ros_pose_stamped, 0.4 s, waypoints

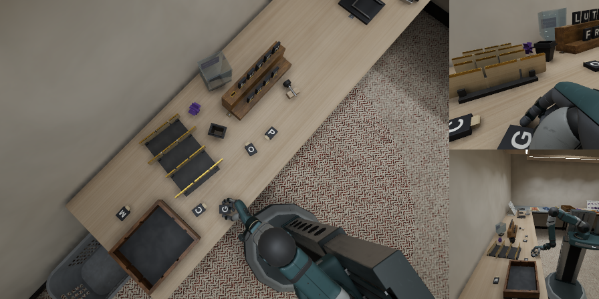R 208 -445 14, 65 -39 -66, -52 -85 0, 27, tips 15 18 124, 15 76 126, 7 43 74. Base. Camera 186 -477 1221, -10 -16 -98, -85 53 0
pose: {position: {x: 0.2078, y: -0.4450, z: 0.0144}, orientation: {x: 0.876, y: -0.246, z: 0.400, w: 0.110}}
gripper: {position: 0.0268}
thumb: {thumb_x: 0.0153, thumb_y: 0.0178, thumb_z: 0.1243}
index: {index_x: 0.0152, index_y: 0.0757, index_z: 0.1255}
middle: {middle_x: 0.0066, middle_y: 0.0434, middle_z: 0.0745}
base: {forward: 0.0000, left: 0.0000, turn_left: 0.000}

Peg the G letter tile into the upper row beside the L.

pose: {position: {x: 0.2085, y: -0.4457, z: 0.0119}, orientation: {x: 0.876, y: -0.247, z: 0.399, w: 0.111}}
gripper: {position: 0.0064}
thumb: {thumb_x: 0.0156, thumb_y: 0.0303, thumb_z: 0.1225}
index: {index_x: 0.0164, index_y: 0.0630, index_z: 0.1238}
middle: {middle_x: 0.0066, middle_y: 0.0433, middle_z: 0.0725}
base: {forward: 0.0000, left: 0.0000, turn_left: 0.001}
